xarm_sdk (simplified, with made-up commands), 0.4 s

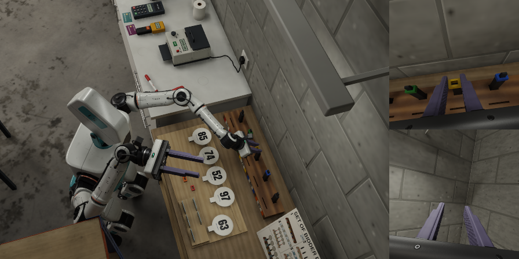R 534 -182 832, 98 0 17, 0 -100 0, 44. L 756 288 184, 59 39 -71, 55 -84 0, 27. Base. Camera 621 -706 2058, -10 47 -88, 96 27 4
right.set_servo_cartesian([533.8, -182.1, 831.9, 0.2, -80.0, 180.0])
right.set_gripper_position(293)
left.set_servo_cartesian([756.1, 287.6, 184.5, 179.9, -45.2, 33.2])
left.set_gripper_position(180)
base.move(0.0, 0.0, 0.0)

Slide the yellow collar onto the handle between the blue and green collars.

right.set_servo_cartesian([534.0, -182.2, 831.8, 0.2, -80.0, 180.0])
left.set_servo_cartesian([771.2, 295.8, 172.1, 179.8, -45.3, 33.2])
left.set_gripper_position(116)
